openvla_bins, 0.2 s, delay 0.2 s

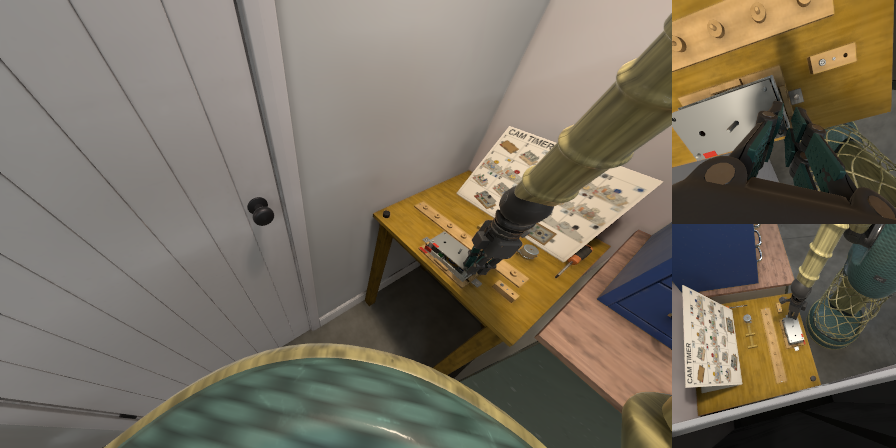R 400 119 637, 1 69 72, -3 72 -69, 15. Camera 1413, 0 -70 -72

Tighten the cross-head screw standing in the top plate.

125 125 131 128 69 67 33
